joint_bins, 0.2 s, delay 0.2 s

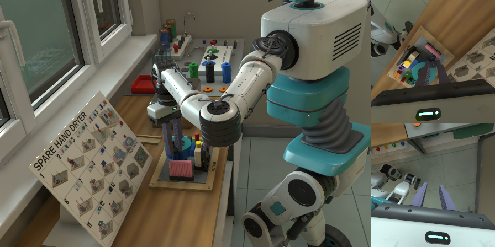R joints 85 80 -67 127 -80 105 -147, 330 -342 211, 0 0 -100, 26 -96 0, 40. L joints 110 112 -109 134 84 -95 -163, 242 436 111, -1 0 -100, 12 99 0, 22. Torso joints 313. Base. Camera -515 1074 764, 64 -59 -50, -71 -70 -8

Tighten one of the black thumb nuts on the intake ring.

128 128 128 128 128 128 128 80 128 128 128 128 128 128 128 68 128 128 128 128
